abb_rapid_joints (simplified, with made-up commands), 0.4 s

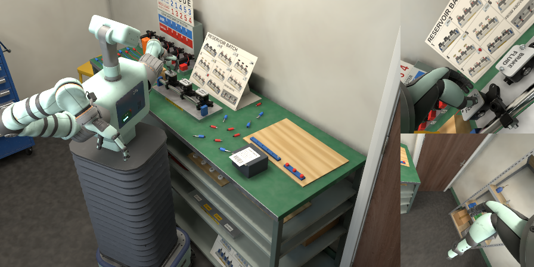R joints 44 126 -10 98 150 -95 42, 354 -433 504, 0 0 -100, 100 0 0, 81, tips 13 -10 103, 18 89 104, 3 90 105. L joints -25 10 107 120 87 -121 22, -112 623 132, -4 6 -100, -39 -92 -4, 17, tips 12 -24 105, 20 -54 105, 5 -54 105. Torso joints 310. Base. Camera 1057 -1141 1284, -40 69 -60, 88 47 -4
T_ROB_R: MoveAbsJ [44.0,126.1,-10.3,98.0,149.7,-94.6,41.7], v10, fine, tool0;
T_ROB_R: g_MoveTo 80.6;
T_ROB_R: Set_thumb [12.6,-10.4,103.3];
T_ROB_R: Set_index [17.8,89.0,104.3];
T_ROB_R: Set_middle [3.4,89.6,105.3];
T_ROB_L: MoveAbsJ [-25.4,10.3,107.2,120.0,87.5,-120.7,21.6], v10, fine, tool0;
T_ROB_L: g_MoveTo 17.5;
T_ROB_L: Set_thumb [12.3,-24.3,104.9];
T_ROB_L: Set_index [20.0,-54.4,105.0];
T_ROB_L: Set_middle [5.0,-54.3,105.4];
Set_torso [309.9];
Set_base [0.0,0.0,0.0];

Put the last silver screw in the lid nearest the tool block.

T_ROB_R: MoveAbsJ [43.9,126.1,-10.2,98.0,149.7,-94.6,41.7], v10, fine, tool0;
T_ROB_L: MoveAbsJ [-30.0,17.4,98.5,126.1,93.9,-126.4,39.3], v200, fine, tool0;
T_ROB_L: g_MoveTo 17.7;
T_ROB_L: Set_thumb [12.4,-24.0,104.9];
T_ROB_L: Set_index [20.0,-54.3,105.0];
T_ROB_L: Set_middle [4.9,-54.4,105.4];
Set_base [-0.2,0.1,0.0];
